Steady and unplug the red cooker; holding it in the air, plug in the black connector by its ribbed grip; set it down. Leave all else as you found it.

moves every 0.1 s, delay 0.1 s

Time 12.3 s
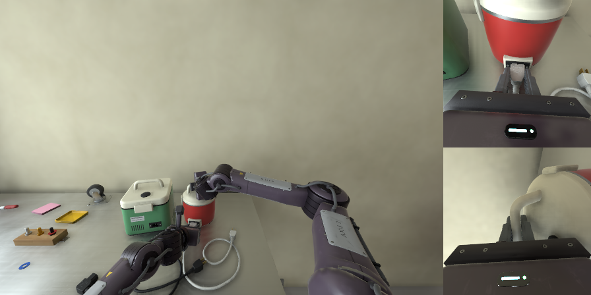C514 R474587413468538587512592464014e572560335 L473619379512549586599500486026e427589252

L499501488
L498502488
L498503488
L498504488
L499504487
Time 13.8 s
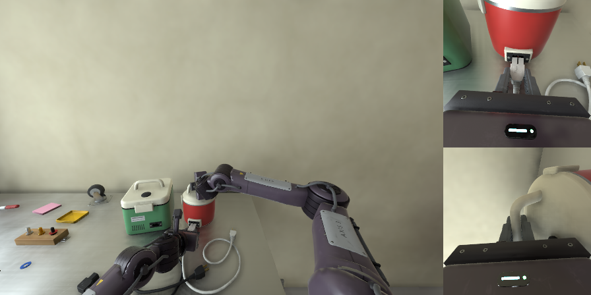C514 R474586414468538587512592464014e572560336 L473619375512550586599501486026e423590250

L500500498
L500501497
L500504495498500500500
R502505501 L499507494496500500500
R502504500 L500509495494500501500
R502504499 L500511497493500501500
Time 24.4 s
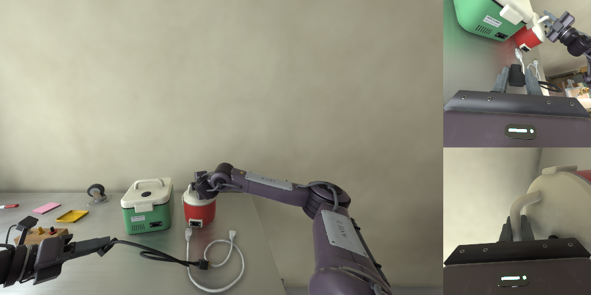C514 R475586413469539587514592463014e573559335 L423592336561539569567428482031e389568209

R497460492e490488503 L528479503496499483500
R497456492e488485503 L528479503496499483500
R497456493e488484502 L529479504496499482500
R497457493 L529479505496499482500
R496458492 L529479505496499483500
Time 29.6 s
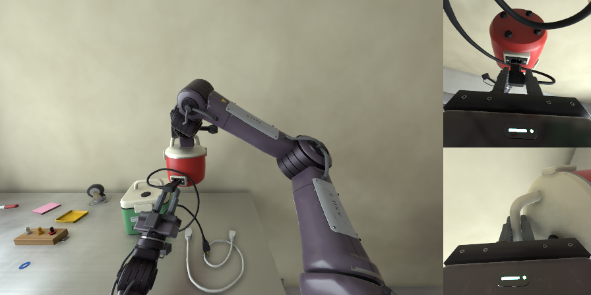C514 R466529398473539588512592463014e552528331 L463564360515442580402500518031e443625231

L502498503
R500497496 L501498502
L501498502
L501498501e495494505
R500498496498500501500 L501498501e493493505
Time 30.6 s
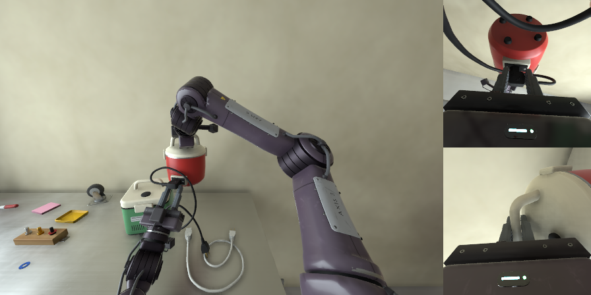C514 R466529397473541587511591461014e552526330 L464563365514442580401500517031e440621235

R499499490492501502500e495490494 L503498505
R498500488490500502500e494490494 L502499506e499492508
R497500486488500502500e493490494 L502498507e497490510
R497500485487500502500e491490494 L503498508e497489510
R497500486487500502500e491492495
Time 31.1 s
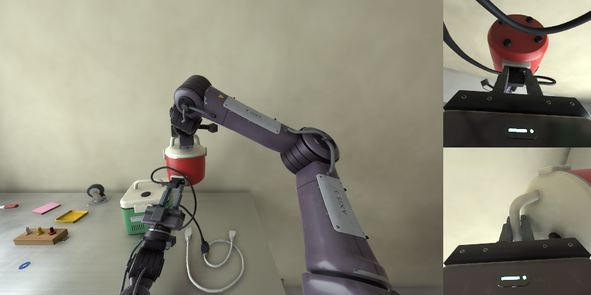C514 R466529397474542587511591459014e552523328 L464564366514441579402500517031e439620236

Re492494497
R500499491490500502500 L502498504
R499498493496500501500e498495497 L500498501
R500497497499500501500e500495496 L500498499
R500496499502500500500e502498498 L500497497499500500500
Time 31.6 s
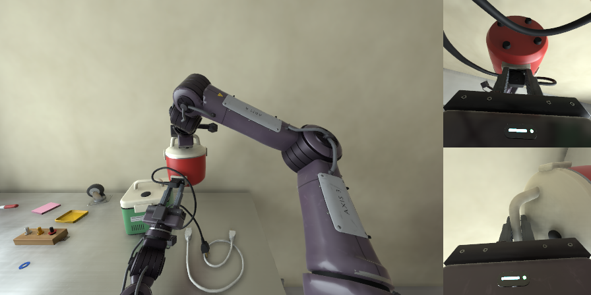C514 R466529396473544586511590458014e553521327 L464564367514442580402500518031e438619237

R501495501506500500500e503501500 L500497495
R502495503508500500500e504503501 L500498494
hold
R501496500502500499500 L499500496
hold
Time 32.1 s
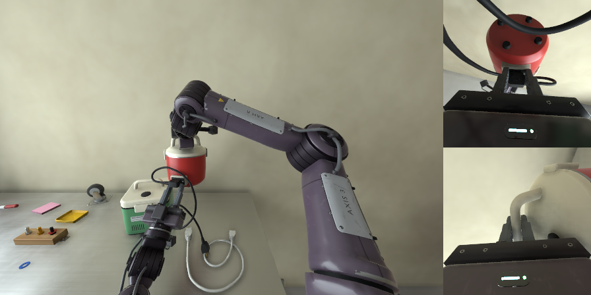C514 R466529398473537589510593464014e555521326 L465563366514443581402500517031e438619236

hold
R501496497499499499500 L499500497
R501496496498499499500 L500500498501500500515
hold
hold
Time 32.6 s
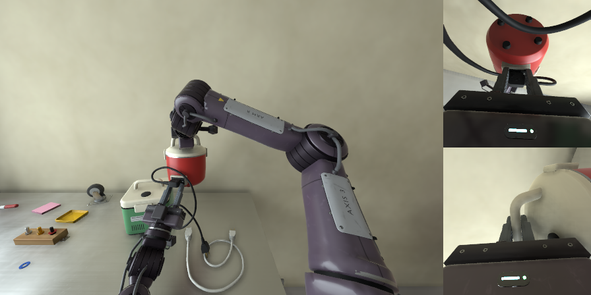C514 R466529398473538588511592463014e555521326 L465563366514443581402500518031e438619236

hold
R500497496
hold
hold
L500500495
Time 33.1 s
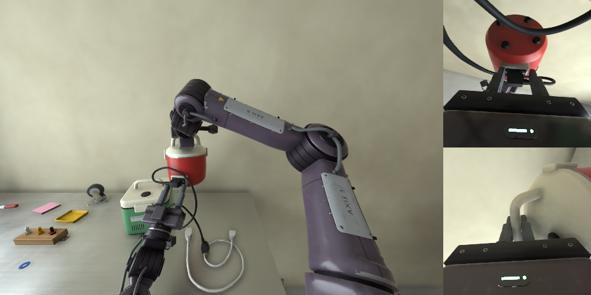C514 R466529397473538588512592463014e555521326 L464563366514443581402500517046e438619236

L499503491
L498506486
L497509480
R501499498 L496510473
R502503499 L495509467
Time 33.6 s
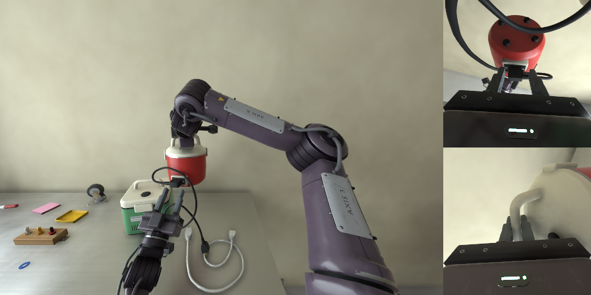C514 R466529397473538588512592463014e555521326 L464567361514443581402500517046e436623231

R503511501 L494505461
R505520504499499500500 L493500457
R507529507 L493497455
R508534509499498500500 L493496455e484506465
R508538510e515520507 L493495459e486503468
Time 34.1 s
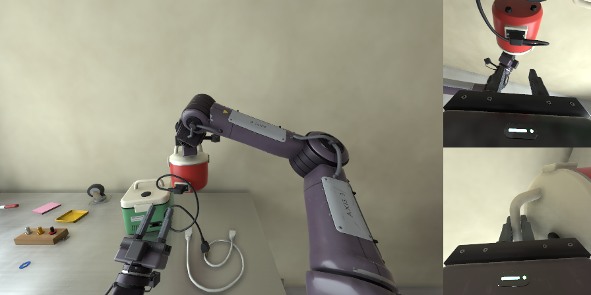C514 R467538401472538588511592463014e559526329 L460569340514443581402500517046e430630213

R508538511499498499500e514519506 L494495465e490501473
R507536512e512520506 L496496475
R508533514500499500500e510520505 L498498484
R507531518e508522506 L499498492
R506529521
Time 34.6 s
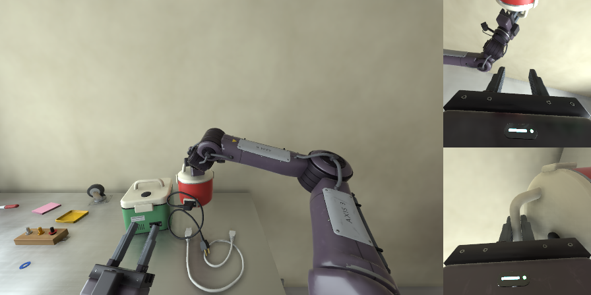C514 R471560409469539587513592464014e567538333 L457568325514443581402500517046e425631200

R506526522
R506523522
R507519523e499516505
R506517523e496512505
R506514521e495505503
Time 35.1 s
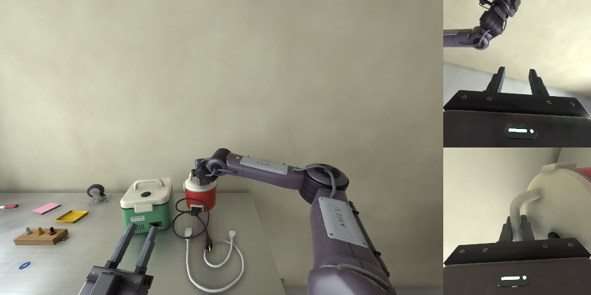C514 R475576423469539587513592464014e569548335 L457568324514443581402500517046e425631199

R504510517e494503503
R502507510e493500503
R501506504
R500503500
R500503498
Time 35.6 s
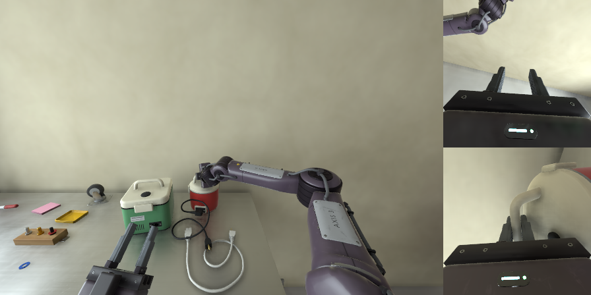C514 R477585432469538587513592464014e567550336 L457568324514443581402500517046e425631199

R500500497
R500499497
hold
R500499498
hold
hold
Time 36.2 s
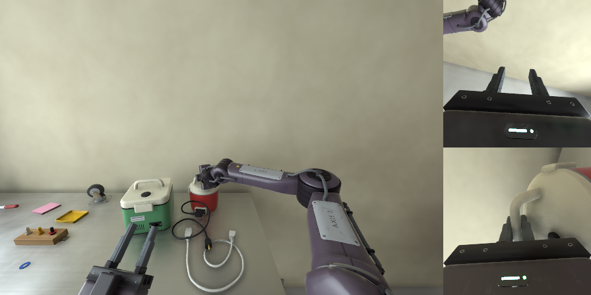C514 R477586433469538587513592464014e567551336 L457568324514443581402500517046e425631199

hold
hold
L500500499
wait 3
R500497498 L499499498
hold
L500499498
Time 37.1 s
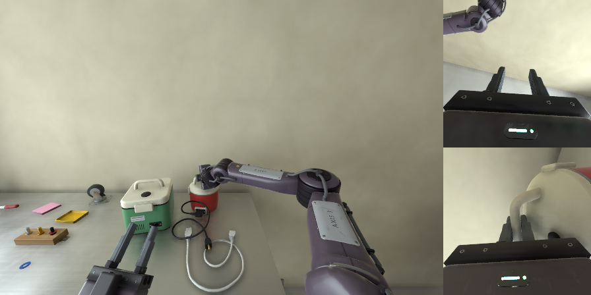C514 R477586433469539587513592464014e567551337 L457568325514443581402500517046e425631199

hold
R500498498501500500510
R500498498501500500506
hold
hold
hold
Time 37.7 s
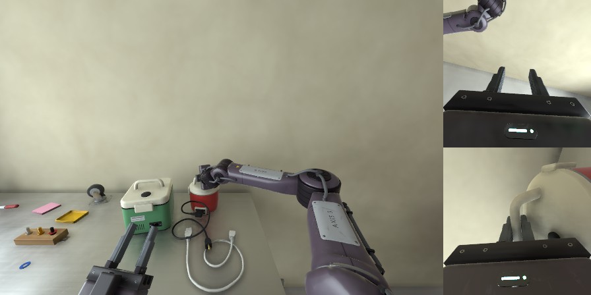C514 R477586432469538587513593464019e567551337 L457568325514443581402500517046e425631199

hold
hold
hold
R500500499
R501500499
R501500498501500501500
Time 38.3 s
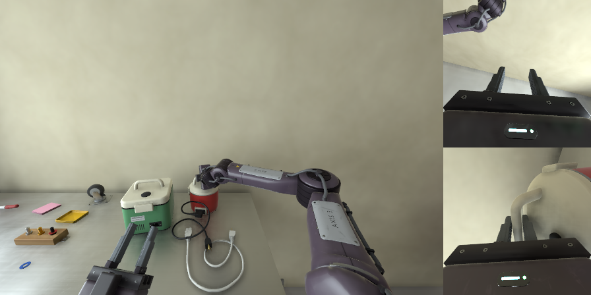C514 R477586433469538587513592464020e567551337 L457568325514443581402500517046e425631199

R501499496503500501500e503509501
R502497494503500501500
R504495489502500501500
R506492482
R508489476501500500500
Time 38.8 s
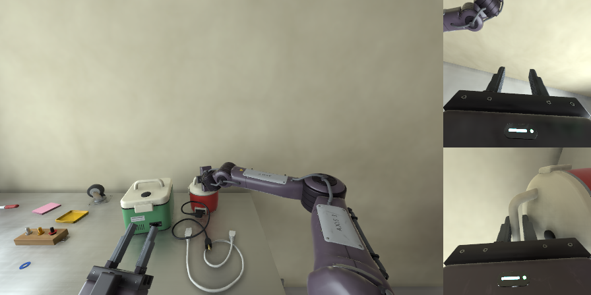C514 R478586429469534589511594468020e570554336 L457568325514443581402500517046e425631199

R510487472
R511487470
R510483469500500500513
R510478470499500499500
R509473472498500499536
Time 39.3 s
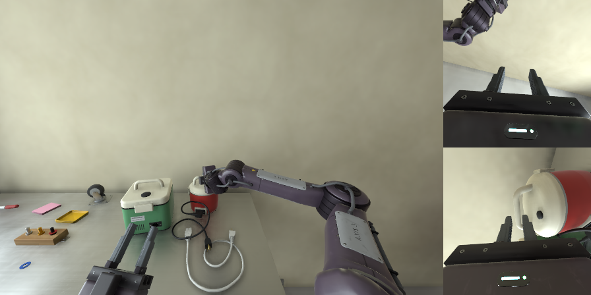C514 R483578414468534589512594468020e580558331 L457568325514443581402500517046e424631199

R509469474497500499500
R507470478497500499540
R505478485497500499500
R502487491
R501493496
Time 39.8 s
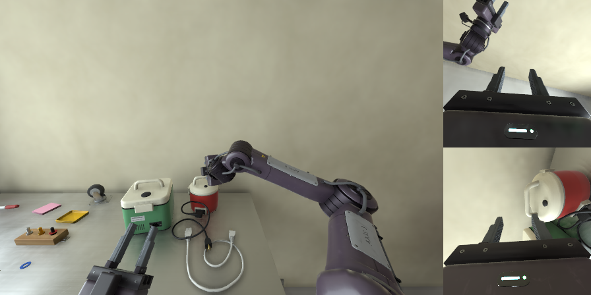C514 R487565404468538587513592464060e581556330 L457568325514443581402500517046e425631200

hold
hold
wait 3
R499499498
R499499499
hold
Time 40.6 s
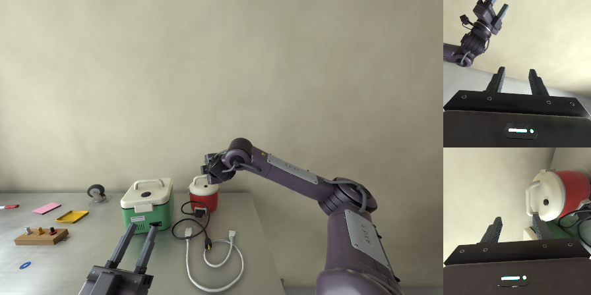C514 R487564403469539587513592464060e581555330 L457568325514443581402500517046e425631200

hold
hold
hold
hold
hold
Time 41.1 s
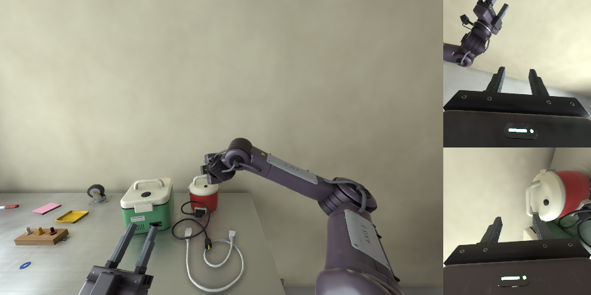C514 R487564403469539587513592464060e581555330 L457568325514443581402500517046e425631200

hold
hold
hold
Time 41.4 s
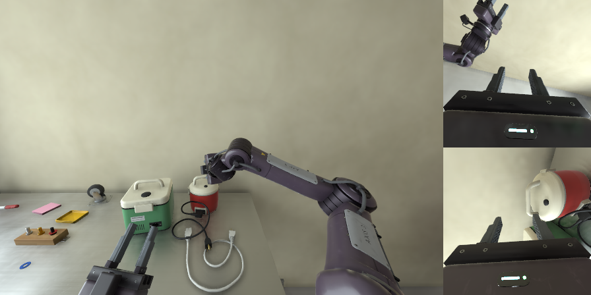C514 R487564403469539587513592464060e581555330 L457568325514443581402500517046e425631200

hold
R500499498
done
